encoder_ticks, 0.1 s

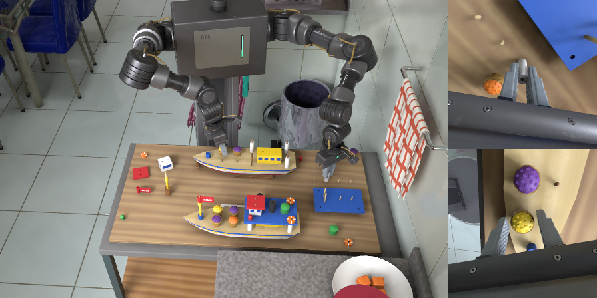R joints 109 12 -120 119 -47 3 98, 422 -47 87, -2 21 -98, 99 10 0, 42. L joints 103 31 -125 83 -63 14 -15, 588 316 57, 0 0 -100, 39 -92 0, 14. Torso joints 693. Base. Camera 1683 -233 1328, -71 11 -70, 16 99 -1
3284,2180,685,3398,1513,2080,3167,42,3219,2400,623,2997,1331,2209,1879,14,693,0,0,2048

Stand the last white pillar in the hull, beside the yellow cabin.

3320,2228,683,3447,1520,2087,3175,42,3269,2396,631,3030,1300,2234,1850,0,693,0,0,2048
